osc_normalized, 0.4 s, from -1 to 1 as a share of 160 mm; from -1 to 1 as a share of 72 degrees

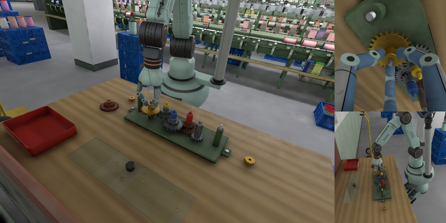R 366 98 87, 0 0 -100, -51 86 0, 20, tips 0 -18 146, 16 9 146, -16 9 147. Base. Camera 841 449 446, -72 -42 -55, -54 84 8

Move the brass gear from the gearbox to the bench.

[0.001, 0.000, 0.039, 0.000, 0.000, 0.000, 0.94, 0.000, 0.001, 0.005, -0.003, -0.006, 0.001, 0.000, 0.001, 0.005, 0.000, 0.000, 0.000]
